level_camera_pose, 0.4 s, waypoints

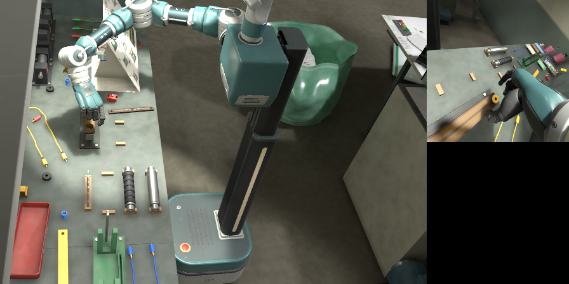R -190 1266 1263, 0 100 1, 65 0 -76, 46, tips 15 4 123, 15 86 120, 6 44 75, -10 40 66, -22 39 60. Base. Camera 1389, 13 72 69, 98 -18 0
R453817566500600501565500424046t500500500i500500500m500500500r500500500l500500500 B500500500

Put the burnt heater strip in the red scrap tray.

R460816578501600501599499486022t502518483i501486487
